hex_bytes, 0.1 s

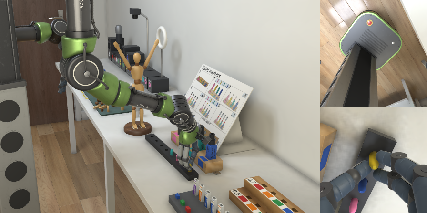R 105 651 1208, 0 100 0, -61 0 -79, 2, tips 0 -11 146, 12 11 148, -12 6 146. L -309 454 1424, 0 100 0, 96 0 -28, 126, tips 0 75 145, 12 -74 147, -12 -74 147. Base. Camera 697, 0 34 94, 100 -1 0

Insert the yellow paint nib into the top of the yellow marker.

7DE7D777C8008007D2FFF800800800800800800800800800800800800800800800000800800800800800800800800800800800800
